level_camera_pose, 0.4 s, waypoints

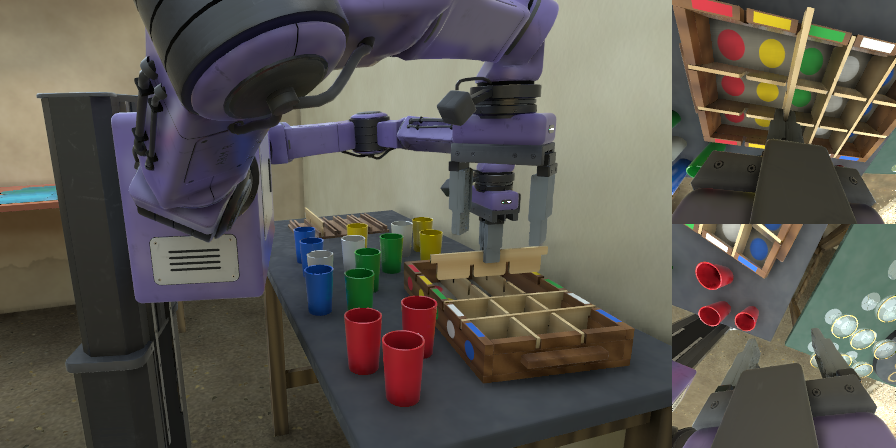R 176 135 514, 0 100 0, 79 0 -61, 75. L 274 271 833, 0 100 0, 16 0 -99, 4. Base. Camera 384, -1 24 97, 100 3 0
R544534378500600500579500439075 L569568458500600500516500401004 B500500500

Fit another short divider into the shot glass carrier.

L569571458500600500516500401000
